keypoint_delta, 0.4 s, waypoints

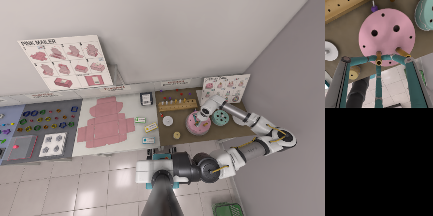R 289 963 309, 1 100 -1, 68 -2 -73, 11, tips 0 -12 198, 10 6 198, -10 5 197. Base. Camera 1104, 0 91 42, 100 0 0

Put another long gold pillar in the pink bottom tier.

R501517499486500515515499484t500526489i467480482m533481482 B500500500
